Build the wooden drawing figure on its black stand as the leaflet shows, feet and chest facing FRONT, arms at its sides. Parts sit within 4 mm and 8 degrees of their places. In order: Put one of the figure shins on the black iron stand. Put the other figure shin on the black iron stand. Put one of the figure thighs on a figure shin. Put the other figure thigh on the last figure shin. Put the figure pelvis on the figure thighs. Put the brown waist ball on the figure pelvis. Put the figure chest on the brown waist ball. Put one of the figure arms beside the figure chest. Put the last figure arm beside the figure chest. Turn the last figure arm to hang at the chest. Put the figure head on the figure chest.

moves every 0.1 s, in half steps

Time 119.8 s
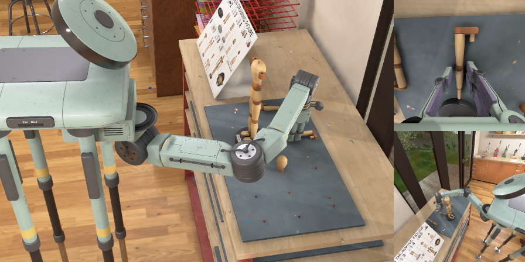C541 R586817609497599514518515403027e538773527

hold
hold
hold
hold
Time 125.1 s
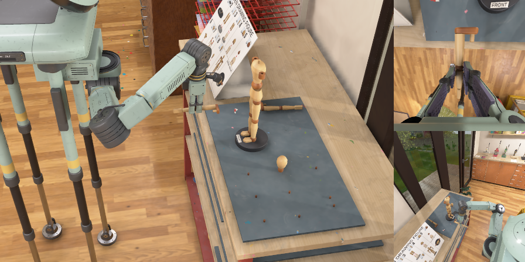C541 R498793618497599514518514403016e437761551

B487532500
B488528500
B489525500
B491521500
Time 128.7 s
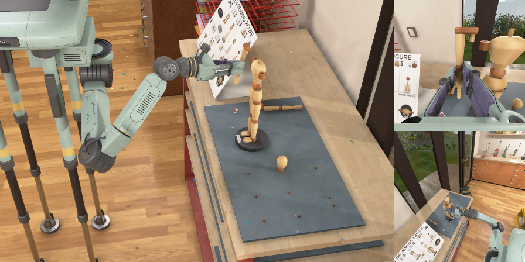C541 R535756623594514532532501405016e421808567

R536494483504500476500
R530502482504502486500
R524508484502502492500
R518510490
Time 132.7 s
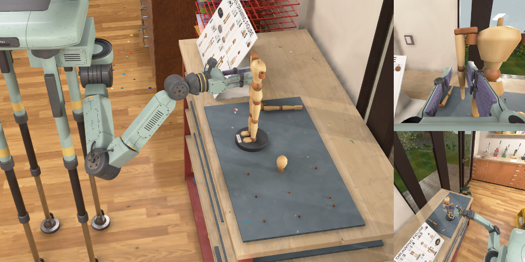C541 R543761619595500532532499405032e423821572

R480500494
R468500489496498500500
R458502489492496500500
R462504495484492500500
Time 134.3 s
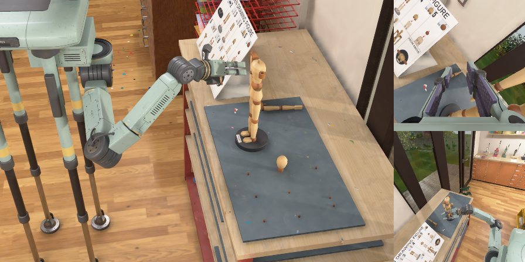C541 R535768634574539555566441453032e426800566

R514510526468478503500
R516510526466478503500
R516510528466478503500
R516508528468478503500
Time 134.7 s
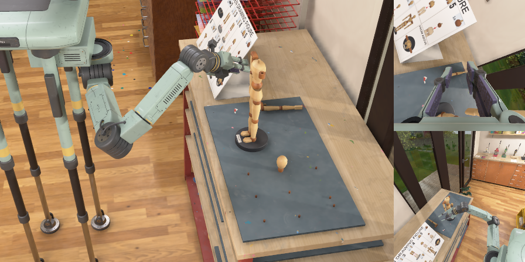C541 R539770640563554555573435480032e436790567

R516510526468478503500
R516510526468478503500
R516510528468478503500
R518510526468476503500
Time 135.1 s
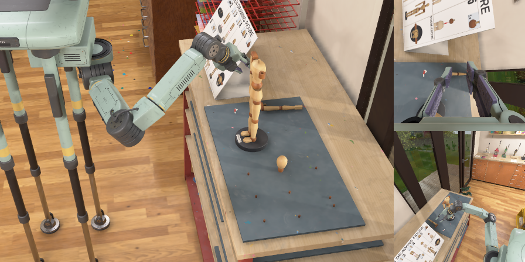C541 R542772646553568551576435508032e445780571

R518510524468476503500
R518508522468476503500
R518506522470476504500
R520506520470474506500
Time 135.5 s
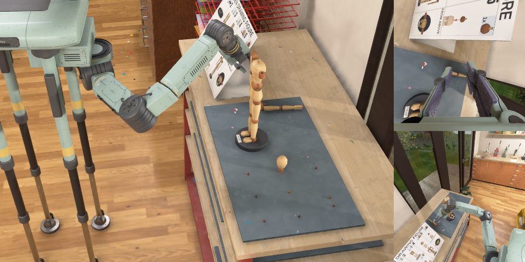C541 R546773650542580543574443536032e455771577

R522508518470474506500
R522506514470474506500
R522506512470474506500
R524504508472472506500
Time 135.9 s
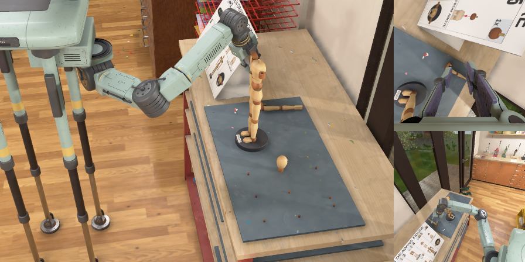C541 R550775653531590531566456561032e465763586

R524504504472472504500
R526504502472472506500
R528506500474472506500
R532508497474470506500
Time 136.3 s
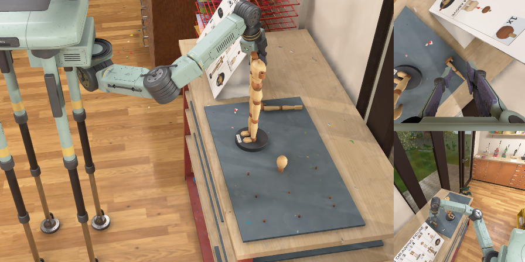C541 R556776653521596519553472580032e473757597

R532512493474470508500
R534514493476468508500
R538520491478468508500
R542528489480468508500
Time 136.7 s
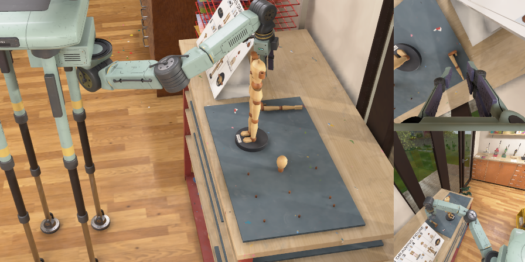C541 R564779652512599507534489594032e481754608

R548536487480466510500
R554550487484464510500
R558566487488464510500
R556576487492466510500
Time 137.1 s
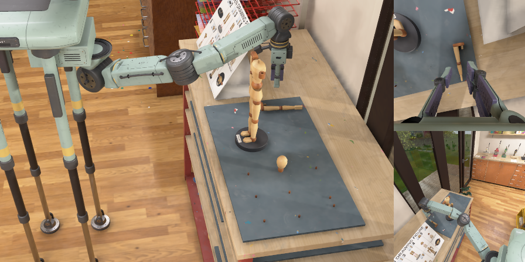C541 R575791649504600499509501600032e490757622

R550584491498470508500
R538576497502478506500
R522554498502488502500
R512530500502494500500
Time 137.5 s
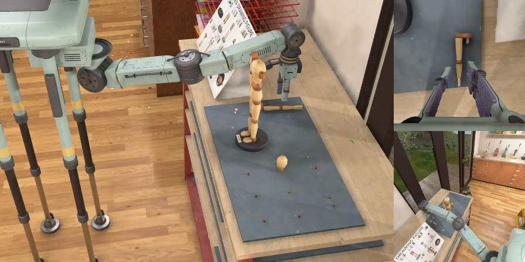C541 R581804648499600500495500600032e495764633

hold
R502504500
hold
hold
hold
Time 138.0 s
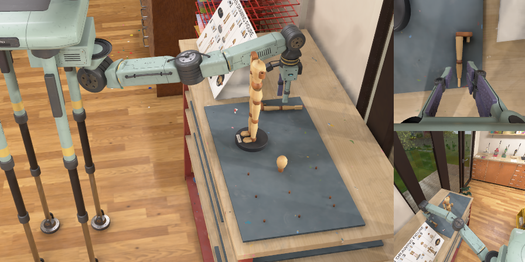C541 R582805648500600500494500600032e496765633

R500512500
R500526500
R500544500500500498500
R500554500
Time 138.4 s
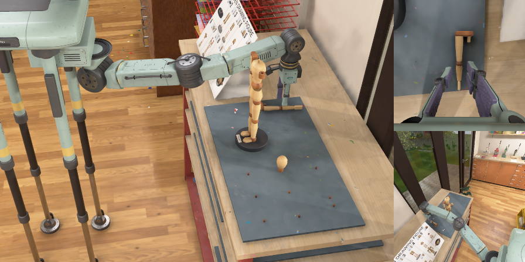C541 R582810648500600500494500600032e495768630

R500548500
R500534500
R500516502
hold
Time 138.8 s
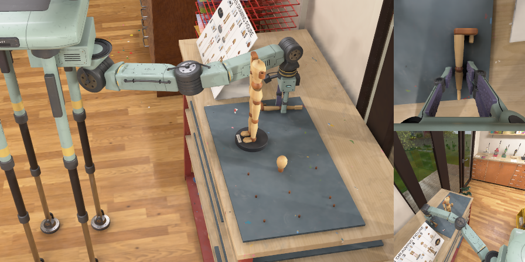C541 R582818648501600500494500600032e495772627

R500500500
R500500500500500500476
hold
hold
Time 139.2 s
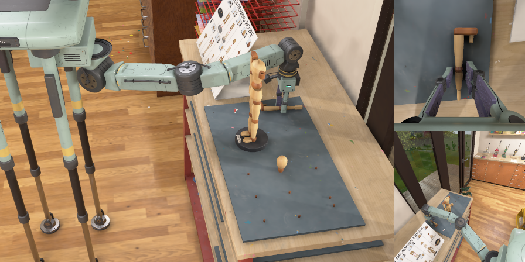C541 R582818648501600500494500600025e495772627

hold
hold
hold
hold
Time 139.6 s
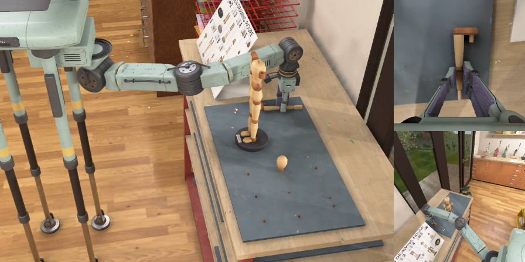C541 R582818648501600500494500600016e495772627

hold
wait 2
R500488500
R498474500
R490454502496500500500
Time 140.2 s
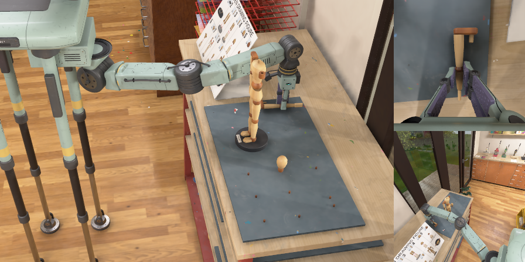C541 R582814648501600500494500600016e495771627

R478442504494500500500
R452432503492500500500
R428432499492500500500
R410440493494500498500
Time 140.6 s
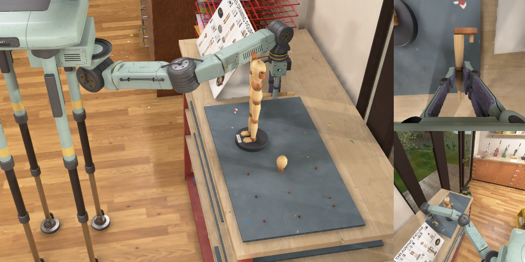C541 R570801649502600494494506600016e490763619

R402450488
R400464484504500502500
R396470484
R392476488504500502500e429472427
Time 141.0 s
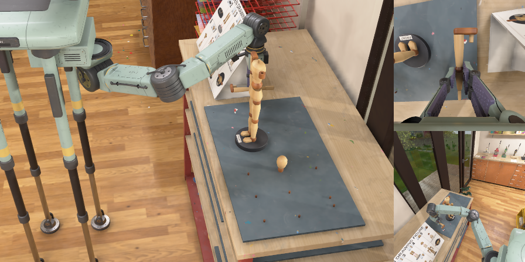C541 R549793645503600495494506600016e478759601

R390482496504500502500e427468435
R390490502
R390496506506500504500
R392502510
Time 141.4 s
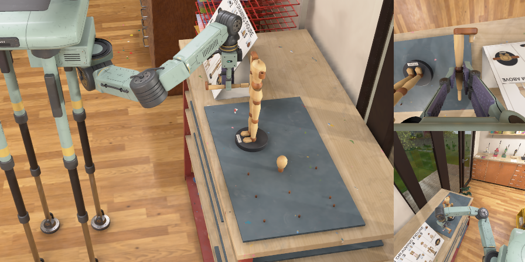C541 R527791646503600497494503600016e464755588

R392504512504500504500
R388506516504500504500
R394508516
R402510516504500506500e454500473
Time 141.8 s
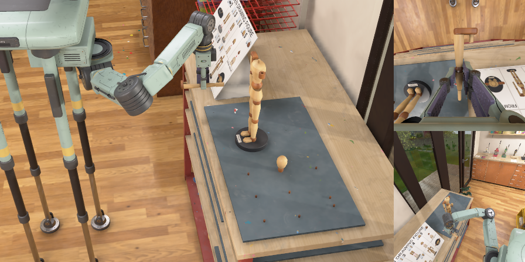C541 R504793649502600499494501600016e453756580

R412510515
R436506511
R460504507
R482502504
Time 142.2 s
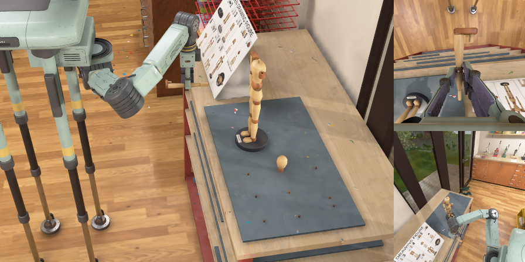C541 R492794651501600500494500600016e446756577

hold
hold
hold
B501499500
B502495500
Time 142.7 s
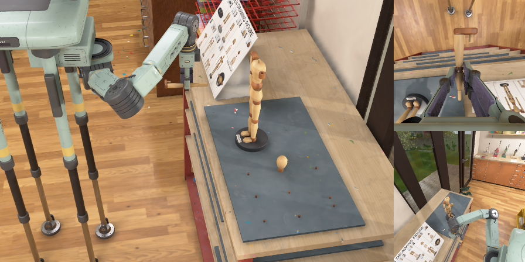C541 R492794651500600500494500600016e446756577

B504490500
B507486500
B510481500
B511476500
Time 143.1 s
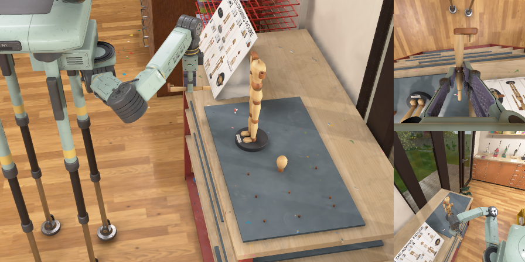C541 R496794645500600500494500600016e449756571

B513472500
B515468500
B517465500
B519461500
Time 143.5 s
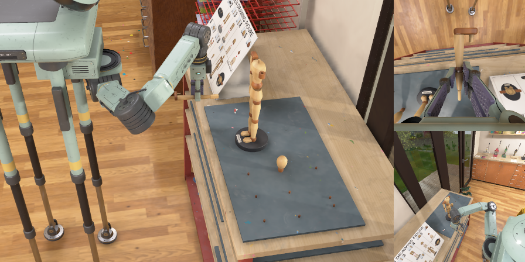C541 R503794631500600500494500600016e456756559

B520459500
B520458500
B521456500
B521455500
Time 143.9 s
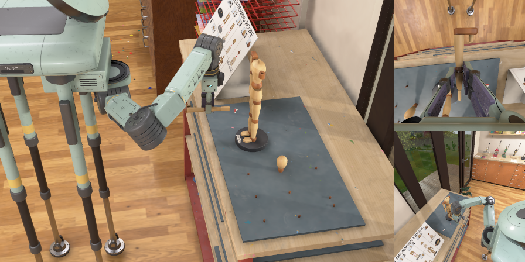C541 R512794614500600500494500600016e465756542

B522455500
B521456500
B520457500
B520458500
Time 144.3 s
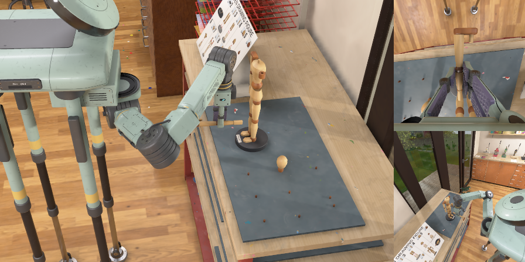C541 R522794595500600500494500600016e475756523

B519461499
B518463500
B517465500
B515469500
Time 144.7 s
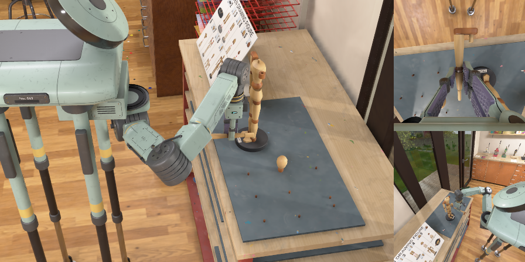C541 R530794580500600500494500600016e483756508

B513473500
B510478500
B508482500
B506487500
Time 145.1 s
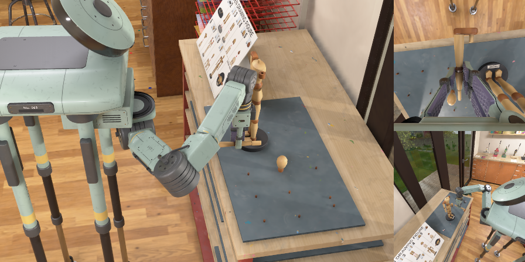C541 R535794571500600500494500600016e488756498

B504492500
B502497500
hold
hold
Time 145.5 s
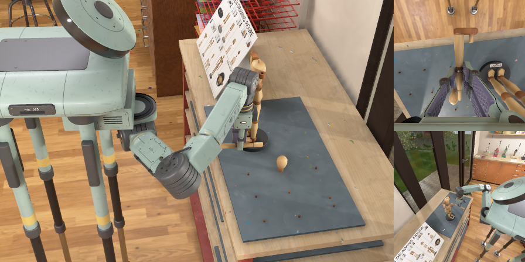C541 R536794570500600500494500600016e489756496

hold
hold
R500496502502502504500
R502490504504504508500
R504484506506508516500
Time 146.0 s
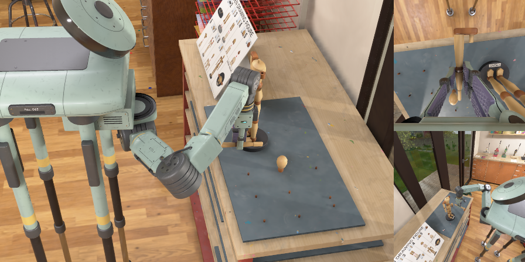C541 R536793571498600501496499600016e490756496

R504480508510512522500
R506474510512514528500
R506472510514516532500
R506470512514516532500
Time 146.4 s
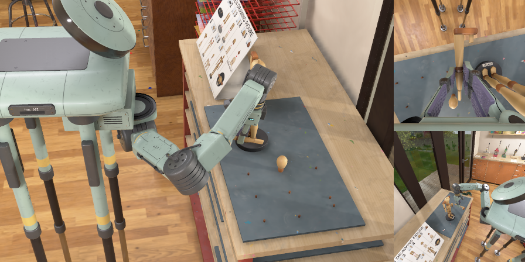C541 R537788573479597510506491599016e495755499

R506470512514516532500
R506470512514516532500
R506472510514516532500e520500512
R508470510514516532500e518500512
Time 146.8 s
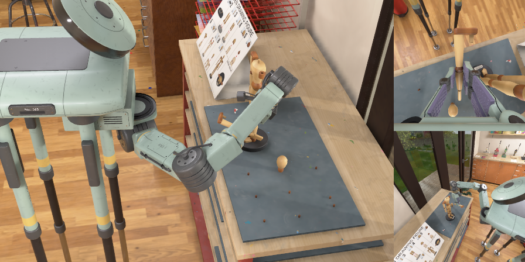C541 R538782575459588523521484597016e500755502

R506470512514516532500e520506510
R508470512514516532500e518510508
R508470510514516532500e518510508
R508470510514516532500e518512508
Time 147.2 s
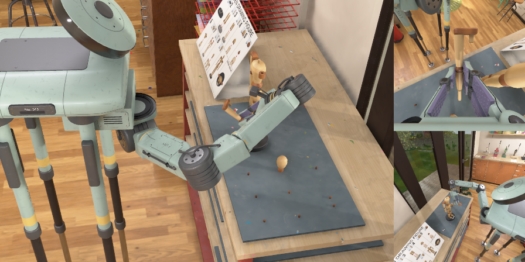C541 R540775577443574537536482591016e504757504

R508468510514516532500e514512506
R510468510514514532500e514512506
R512468508514514532500e514514504
R512468506513514534500e512516502
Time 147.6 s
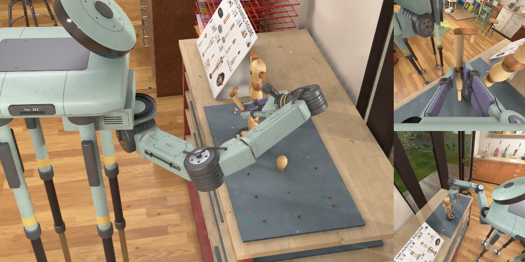C541 R542768579433554550550483585016e507759506

R512468506513514534500e510516502
R514466506513514534500e510516502
R516466504513512534500e508516502
R516468504511512534500
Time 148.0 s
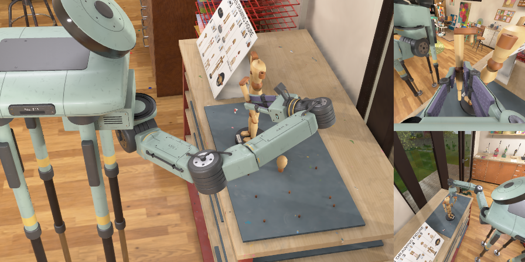C541 R545761580427532561561490578016e509762506

R518468506511512534500
R516470508511512534500
R514478510512510530500
R510488516510508524500
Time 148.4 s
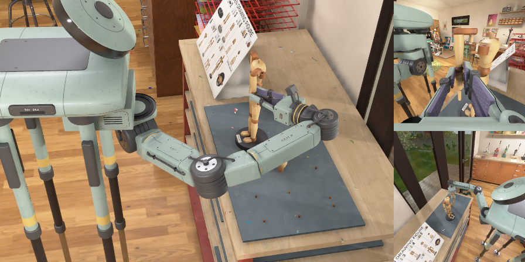C541 R548755582428509569569499573016e510767506

R506498520506506514500e502510498
R502506522e500500500
R500508522500502502500
R500506514
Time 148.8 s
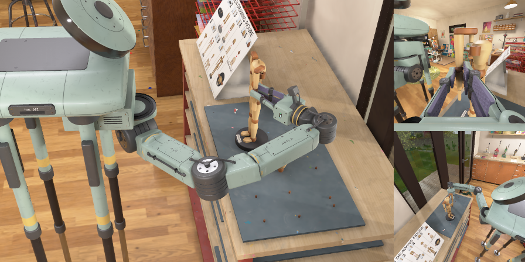C541 R549756586429502571571502571016e511768506

hold
R500500500
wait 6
R500502500
hold
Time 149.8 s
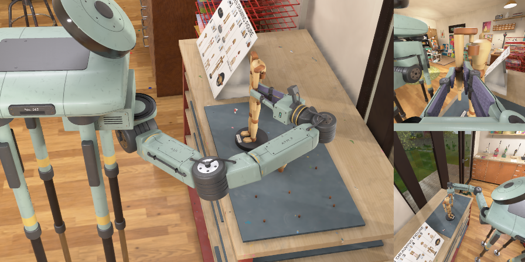C541 R549756587429503571571502571016e511768506

hold
hold
R502500502
R504502504
R504502504
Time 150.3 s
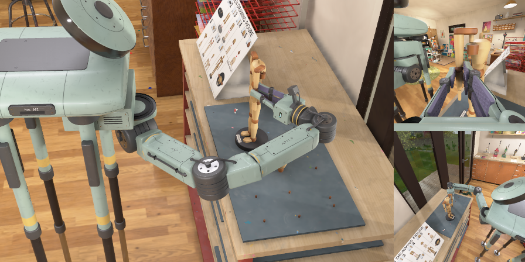C541 R549757587429503571571502571016e511768506

R504502502
R502502500502502500500
R500506500
R500508500
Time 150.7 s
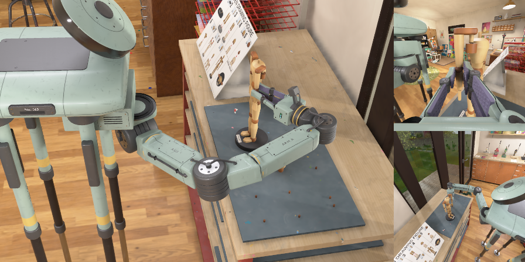C541 R550757588430502571571502570016e512769506

R500510500
hold
hold
R500500500
hold
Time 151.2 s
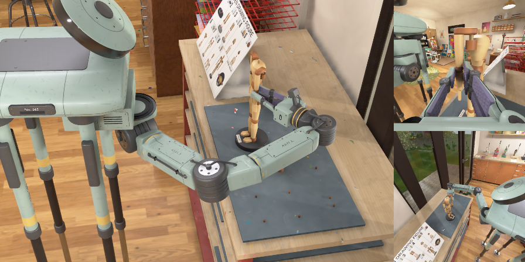C541 R550759588430502571571502570016e512770506

hold
R500506500
R500510500
R500510500
R500508500502500502500
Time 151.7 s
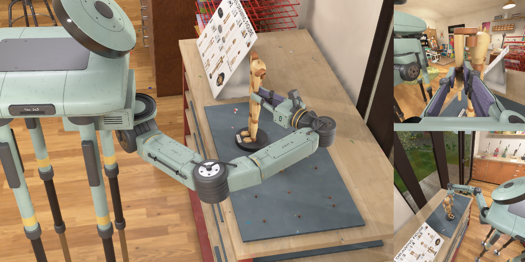C541 R550760588430502571571502570016e512771506

R500506500
hold
R500502500
hold
hold
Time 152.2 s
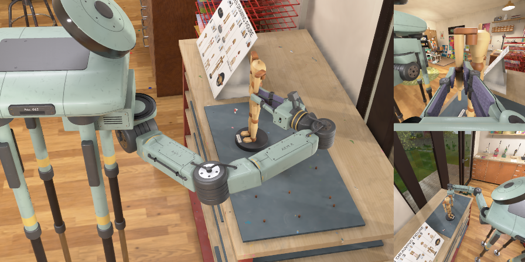C541 R550761588430500571571501570016e512772505

hold
hold
R500500500500500500516
hold
hold
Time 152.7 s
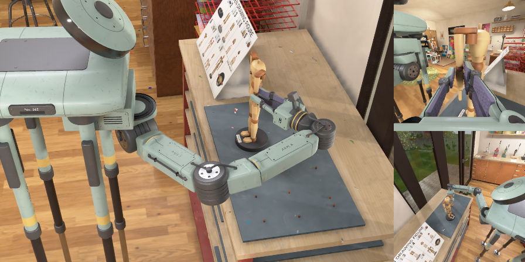C541 R550761588430500571571501570022e512773505

R500500500
hold
hold
R500500500500502500500
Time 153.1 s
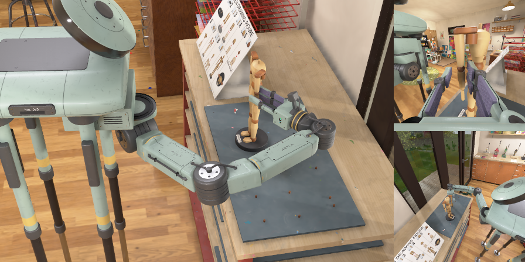C541 R550761588430500571571501570032e512773505

R500500500500506500500
R500500498500512500500e478492484
R498500498500522500500
R496498498500530500500
